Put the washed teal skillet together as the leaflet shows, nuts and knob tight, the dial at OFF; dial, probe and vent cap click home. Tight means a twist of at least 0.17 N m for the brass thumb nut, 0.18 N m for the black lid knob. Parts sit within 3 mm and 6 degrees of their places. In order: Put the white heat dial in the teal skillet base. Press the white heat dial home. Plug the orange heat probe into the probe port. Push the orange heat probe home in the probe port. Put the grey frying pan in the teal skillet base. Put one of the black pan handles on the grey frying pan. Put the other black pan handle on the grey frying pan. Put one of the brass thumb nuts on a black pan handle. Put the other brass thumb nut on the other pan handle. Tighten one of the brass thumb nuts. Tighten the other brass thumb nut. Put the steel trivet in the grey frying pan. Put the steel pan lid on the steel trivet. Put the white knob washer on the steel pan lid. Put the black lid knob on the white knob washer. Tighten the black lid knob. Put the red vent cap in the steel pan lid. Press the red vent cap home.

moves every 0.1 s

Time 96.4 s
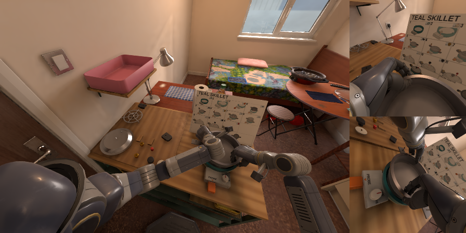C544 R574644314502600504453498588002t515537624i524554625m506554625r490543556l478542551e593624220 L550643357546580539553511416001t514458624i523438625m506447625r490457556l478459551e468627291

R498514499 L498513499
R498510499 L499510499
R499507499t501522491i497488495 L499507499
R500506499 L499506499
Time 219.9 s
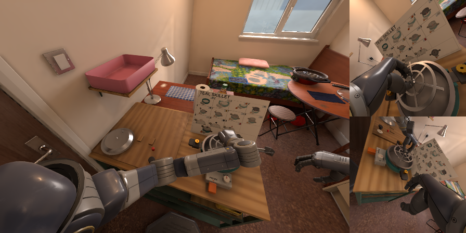C544 R629621291500600501436499577039t515520624i524574626m506574625r490540566l479538560e615598211 L565633334503598521488521403011t515467625i524441625m506440625r490458556l478458551e486617294

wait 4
L498498500
hold
hold
hold
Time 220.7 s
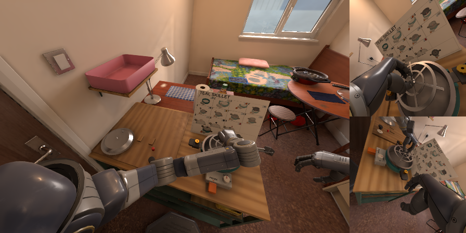C544 R629621291500600500436499577039t515520624i524574626m506574625r490540566l479538560e615598211 L564633334503598521489521403011t515467625i524441625m506440625r490458556l478458551e486617294

L499502500497502501500
L499507501494504501500
L499514501495503500500
L498520500497501500500
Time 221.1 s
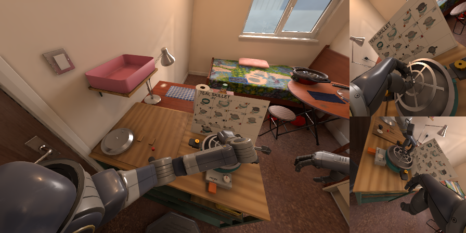C544 R629621291500600500436499577039t515520624i524574626m506574625r490540566l479538560e615598211 L565637334503599514485514402011t515467625i524441625m506440625r490458556l478458551e485617294

L498522499
L499521499
L499518498
L499512499e497501501
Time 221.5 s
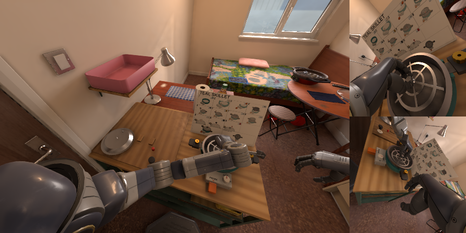C544 R629621291500600501436499577039t515520624i524574626m506574625r490540566l479538560e615598211 L565646334502599513485514402011t515467625i524441625m506440625r490458556l478458551e483620292

L499508499
L499506500
hold
hold
hold
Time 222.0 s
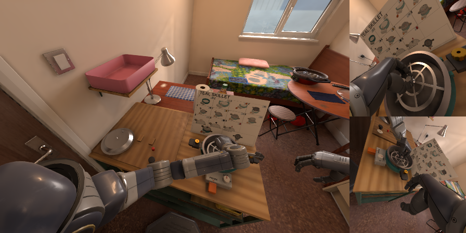C544 R629621291500600501436499577039t515520624i524574626m506574625r490540566l479538560e615598211 L565648334503599513485514402012t515467625i524441625m506440625r490458556l478458551e482620293

Lt500491497i499505498m500504498
Lt500499500i500501500m500501500
Lt500501500i500498500m500498500
Lt500502500i500497500m500497500
L498500499t500503500i500496500m500496500
L498499499t500508500i500492500m500492500r500501502l500501501
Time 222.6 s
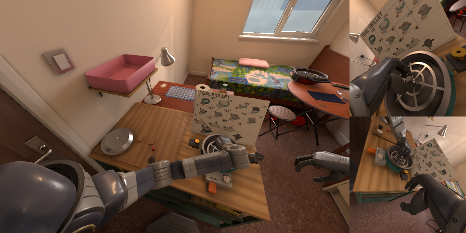C544 R629621291500600501436499577039t515520624i524574626m506574625r490540566l479538560e615598211 L565648334503599513485514402018t515470625i524438625m506437625r490458556l478458551e482620293

L499493500t500511500i500488500m500489500r500501504l500500503
L499486500t500508499i500491500m500492500l500501503
L499478499m501496500r500501507l501502506
L499475499r500501505
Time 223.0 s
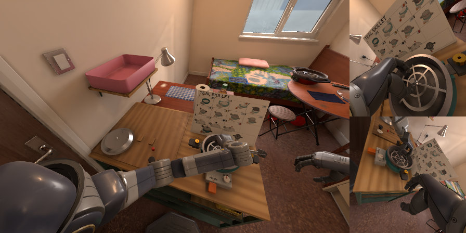C544 R629621291500600500436499577039t515520624i524574626m506574625r490540566l479538560e615598211 L565642334503599513485514402038t515480624i524427626m506427625r490459563l478461556e483619294

L499477499r500501505l500500503
L498484499l500500502
L498491500
L499496500
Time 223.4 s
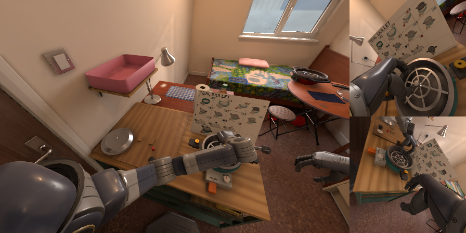C544 R629621291500600501436499577039t515520624i524574626m506574625r490540566l479538560e615598211 L564636334503599513485514402038t515480624i524427626m507427625r490460566l478461559e485617295

hold
L499500499
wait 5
Lt501501500i500498500m500501500
Lt500508502i498490502m499508497
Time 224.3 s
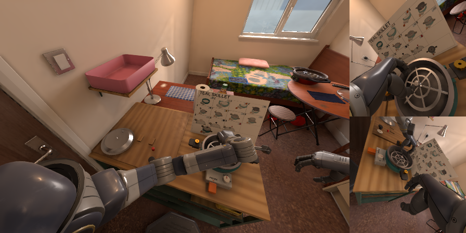C544 R629621291500600501436499577039t515520624i524574626m506574625r490540566l479538560e615598211 L565636334503599513485514402038t515480624i524427626m507427625r490460566l478461559e485617295

Lt500519502i495479501m498522479
Lt500527500i495473499m499528460
Lt501524497i494478496m501519456
Li495488497
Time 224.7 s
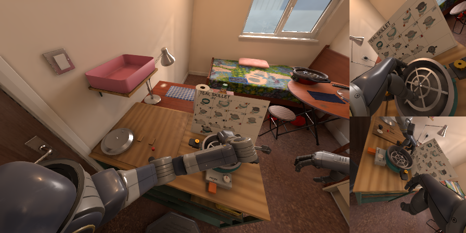C544 R629621291500600501436499577039t515520624i524574626m506574625r490540566l479538560e615598211 L565636334503599513485514402064t515505625i518398625m505456587r490460566l478461559e485617295

Lt500507498m501501489
Lm500500496
hold
hold
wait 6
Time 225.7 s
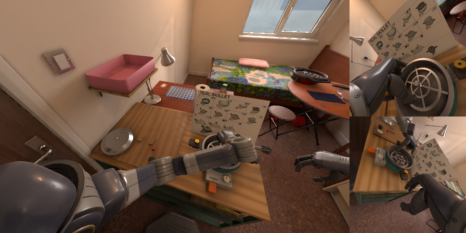C544 R629621291500600501436499577039t515520624i524574626m506574625r490540566l479538560e615598211 L565636334503599513485514402072t515512623i515395624m506456574r490460566l478461559e485617295

hold
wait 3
L492493500t500487502i500512502
L484488502t500484500i500517499
L467492505499500500500t500485498i500515497
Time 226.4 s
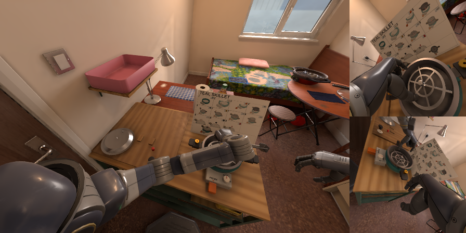C544 R629621291500600501436499577039t515520624i524574626m506574625r490540566l479538560e615598211 L562634335503599514485514402056t515502624i515406625m506456574r490460566l478461559e483618295

L452500507t500489492i500512488
L445504509499500500500t501488485i501512484
L444505509498500500500t501490486i501511487
L444505508t501489490i501510494e462517486
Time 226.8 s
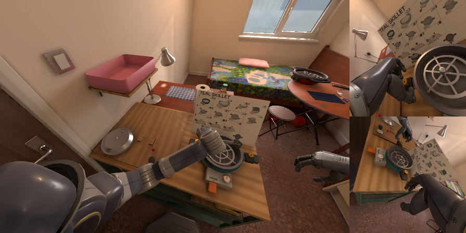C544 R629621291500600501436499577039t515520624i524574626m506574625r490540566l479538560e615598211 L537635339503599511485511402030t516485609i516424608m506456574r490460566l478461559e468627291

L444505508499500501500t501489496i501509499
L444504509499500501500t501489498i502512500
L444504509499500501500t501490499i501505500
L444505509499500501500i501505500
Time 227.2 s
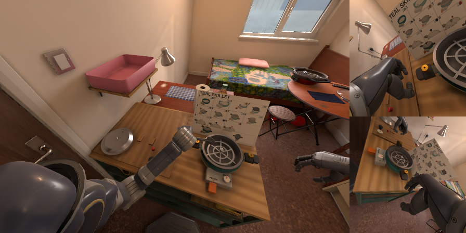C544 R629621291500600501436499577039t515520624i524574626m506574625r490540566l479538560e615598211 L513637344502600509484510402012t517472606i518435608m506456574r490460566l478461559e454633281

L444505509498500501500
L445505508t499505500i500502499
L445505509499500500500t500502499i501506498m500500499r500500498l501500499
L444505509499500500500t500499500i500501500m500500501r499500500l501500500
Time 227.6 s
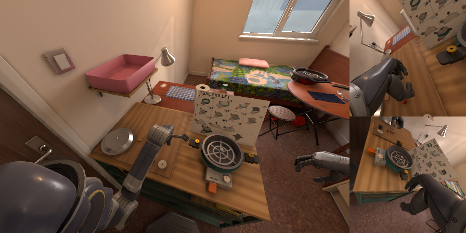C544 R629621291500600501436499577039t515520624i524574626m506574625r490540566l479538560e615598211 L492639347502600507484508402011t517473606i518437607m506456574r490460566l479461559e448637269

L444504509499500501500t500496499i500503499m500500499r500500499
L444505508499499501500t500498501i499498501m500500501r500500501l500500501
L444505509499499500500t500498500
L444505509498500500500
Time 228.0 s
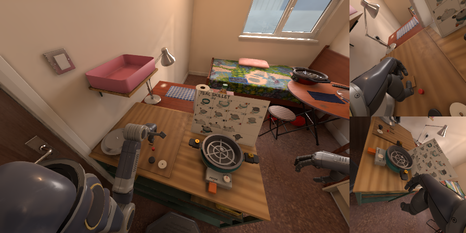C544 R629621291500600501436499577039t515520624i524574626m506574625r490540566l479538560e615598211 L465642352502600505485505401007t517469606i518438608m506456574r490460566l479461559e447637263

L444504509
L444505508499500501500
L444505508499500501500
L444505509
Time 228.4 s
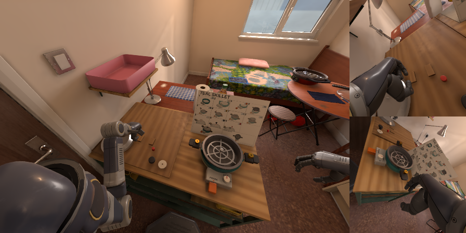C544 R629621291500600501436499577039t515520624i524574626m506574625r490540566l479538560e615598211 L444644356501600503484503401007t517468606i518437608m506456574r490460566l479461560e445637266

L444504509499500500500
L444504509498500500500e481494518
L445505508e478493518
L445505508499499501500
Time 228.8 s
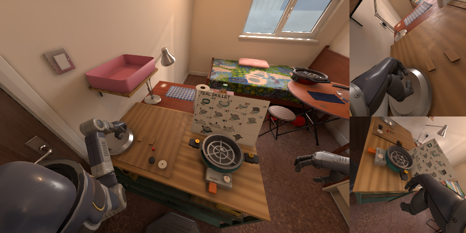C544 R629621291500600500436499577039t515520624i524574626m506574625r490540566l479538560e615598211 L417646361501600501484501401007t517468606i518437608m506456574r490460566l479461560e438634274

L449505508499499501500
L464510505
L481514502
L493510500
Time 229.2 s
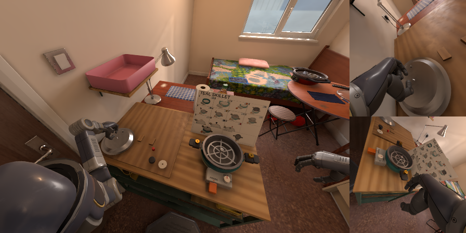C544 R629621291500600500436499577039t515520624i524574626m506574625r490540566l479538560e616598211 L404651363500600500485500401007t517468606i518437608m506456574r490460566l479461560e433632278

hold
hold
hold
hold
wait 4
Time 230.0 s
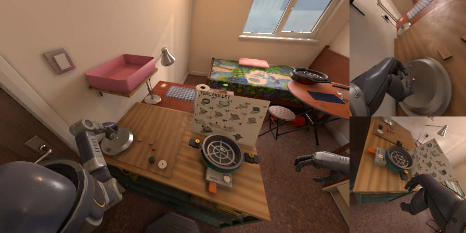C544 R629621291500600500436499577039t515520624i524574626m506574625r490540566l479538560e616598211 L404651363500600500485500401007t517468606i518437608m506456574r490460566l479461560e433632278

L500489500
L500477500
L500466499
L500460499
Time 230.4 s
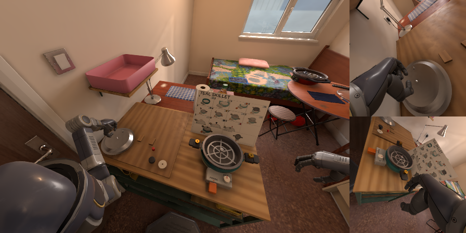C544 R629621291500600500436499577039t515520624i524574626m506574625r490540566l479538560e616598211 L404642363500600500485500401007t517468606i518437608m506456574r490460566l479461560e430631281

L500456499
L499457499
L499465499
L500474499
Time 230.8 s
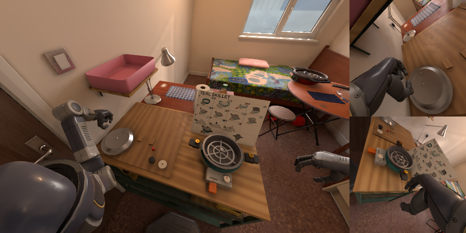C544 R629621291500600500436499577039t515520624i524574626m506574625r490540566l479538560e616598211 L404625363500600500485500401007t517468606i518437608m506456574r490460566l479461560e425625289

L500486499
hold
hold
hold
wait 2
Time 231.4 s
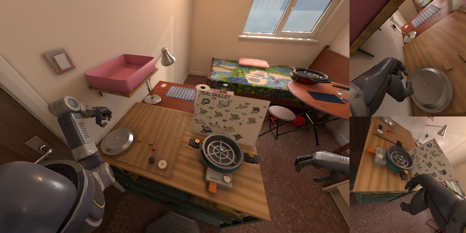C544 R629621291500600500436499577039t515520624i524574626m506574625r490540566l479538560e616598211 L404621363500600500485500401007t517468606i518437608m506456574r490460566l479461560e424624291

L502497501501503501500e496498499
L510491503503507502500e492497498
L520483504505513504500e489496498
L529479503506519506500e486494497
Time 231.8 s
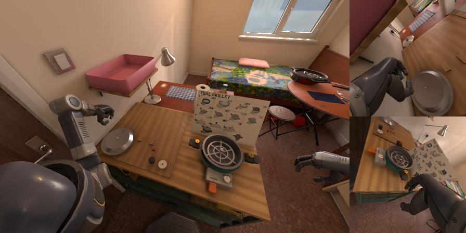C544 R629621291500600500436500577039t515520624i524574626m506574625r490540566l479538560e616598211 L408619364498600503478503403007t517468606i518437608m506456574r490460566l479461560e421623290

L537480501507523507500e483493496
L540484496506525507500e482493495
L538489492504523505500e484493495
L530493491502518503500e487493495
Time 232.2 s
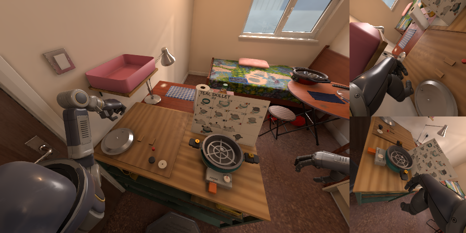C544 R629621291500600500436499577039t515520624i524574626m506574625r490540566l479538560e616598211 L425611364490598515442507419007t517468606i518437608m506456574r490460566l479461560e413620288

L519498493501512502500e492495497
L508499496
hold
hold
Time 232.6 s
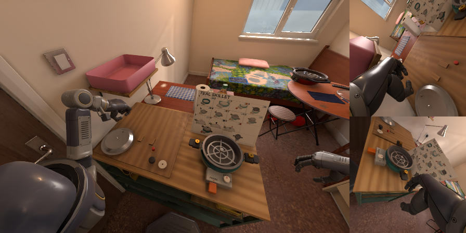C544 R629621291500600500436499577039t515520624i524574626m506574625r490540566l479538560e615598211 L430610362490598517434506425007t517468606i518437608m506456574r490460566l479461560e411619287

L499500499
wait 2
L500499499500501500500
L506499497500505501500e496497500
L518498492501512503500e492495499
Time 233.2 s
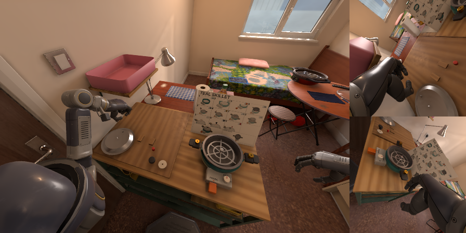C544 R629621291500600500436499577039t515520624i524574626m506574625r490540566l479538560e615598211 L432610362490598517432506427007t517468606i518437608m506456574r490460566l479461560e411619287

L530498485501519504500e488492497
L539501478500525504500e484490496
L541505471499528504500e483488495
L536508468497526503500e484489494
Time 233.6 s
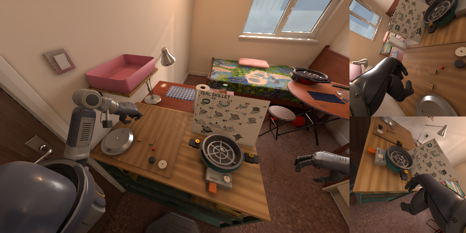C544 R629621291500600500436499577039t515520624i524574626m506574625r490540566l479538560e615598211 L445610355490597521413502450007t517468606i518437608m506456574r490460566l479461560e405615285

L527508471496521502500e488490496
L515505480497513500500e492494497
L506502491
L501500497499501500500
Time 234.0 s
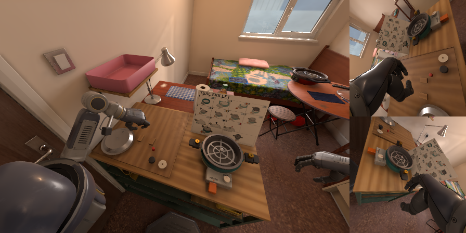C544 R629621291500600500436499577039t515520624i524574626m506574625r490540566l479538560e615598211 L455613345492598520403498474007t517468606i518437608m506456574r490460566l479461560e401612283

hold
hold
L499500499
L502502495500503500500
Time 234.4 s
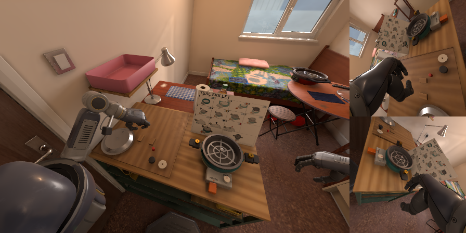C544 R629621291500600500436499577039t515520624i524574626m506574625r490540566l479538560e616598211 L455613344492598519403497475007t517468606i518437608m506456574r490460566l479461560e401612284

L511506482497511500500e497498497
L522511463494520500500e492494494
L527514447491527500500e490493493
L525515438489530499500e490493493
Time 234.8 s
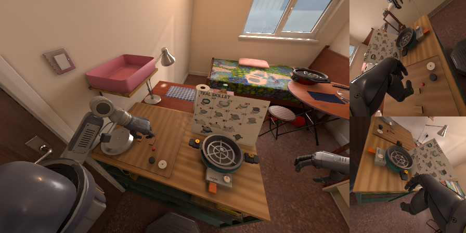C544 R629621291500600500436500577039t515520624i524574626m506574625r490540566l479538560e616598211 L462617333495599514400496496007t517468606i518437608m506456574r490460566l479461560e398610281

L519512440489527498500e492493493
L512507455491519498500e494495495
L505503476494510499500e497497499
L501501492497504499500
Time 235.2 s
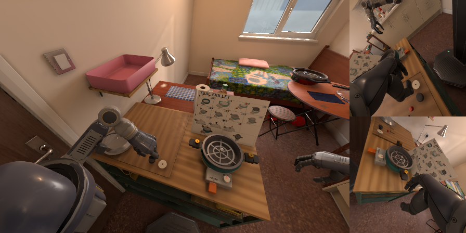C544 R629621292500600501436499577039t515520624i524574626m506574625r490540566l479538560e615598211 L469621311499600501405499531007t517468606i518437608m506456574r490460566l479461560e395608279

hold
hold
L499499499
hold
hold
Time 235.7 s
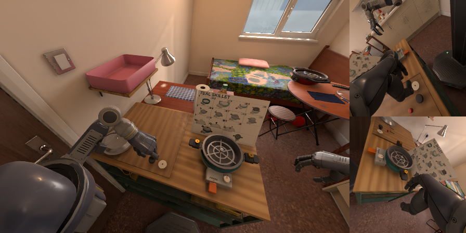C544 R629621291500600500436499577039t515520624i524574626m506574625r490540566l479538560e615598211 L469621310500600500405500532007t517468606i518437608m506456574r490460566l479461560e395608279

L498499499
hold
L499500499
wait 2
L492503505500494500500
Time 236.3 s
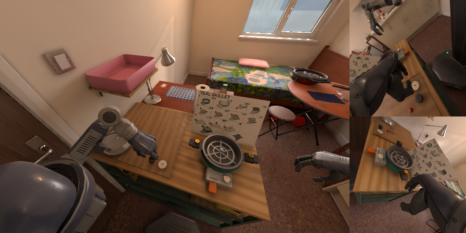C544 R629621291500600500436499577039t515520624i524574626m506574625r490540566l479538560e615598211 L469621310500600500405500532007t517468606i518437608m506456574r490460566l479461560e395608279

L483506512500487500500
L474509519500481500500
L467512524500476500500
L465514526501474500500e500506472
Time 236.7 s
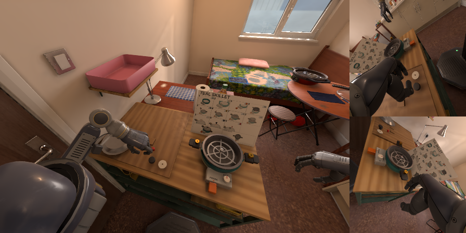C544 R629621291500600501436499577039t515520624i524574626m506574625r490540566l479538560e615598211 L459625318500600499400500505007t517468606i518437608m506456574r490460566l479461560e395611269

L465514527501473500500
L465513527500473500500
L465512527500474500500
L465513526501474501500
